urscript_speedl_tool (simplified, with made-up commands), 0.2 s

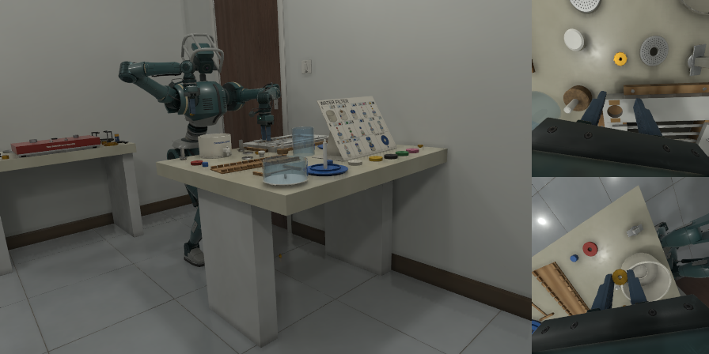R -364 73 1847, 0 100 0, -40 0 92, 24. L -11 237 1965, 0 100 0, -42 0 91, 49. Base. Camera 1055, -1 22 97, 100 6 0

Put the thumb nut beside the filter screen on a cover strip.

right: speedl(in_tool([0.000, 0.000, 0.000, 0.00, 0.00, 0.00]), a=5)
right: rq_move(255)
left: speedl(in_tool([0.178, -0.045, 0.038, -0.02, -0.03, 0.27]), a=5)
left: rq_move(142)
set_base([0.000, 0.000, 0.00])
